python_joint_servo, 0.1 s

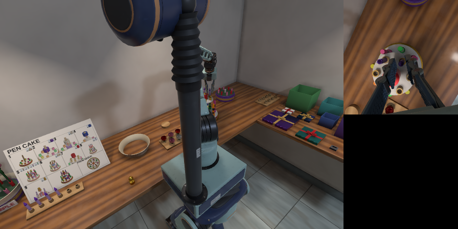R joints 26 47 -39 76 38 50 -22, 476 -512 219, 21 -24 -95, -76 -65 0, 23. Torso joints 376. Base. Camera -355 355 773, 72 -44 -53, -57 -81 -11
arm.servo_j([0.455, 0.827, -0.679, 1.325, 0.656, 0.869, -0.381])
arm.gripper.move(0.023)
torso.move(0.376)
base.move(0.000, 0.000, 0.000)

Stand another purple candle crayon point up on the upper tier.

arm.servo_j([0.451, 0.803, -0.692, 1.305, 0.637, 0.908, -0.364])
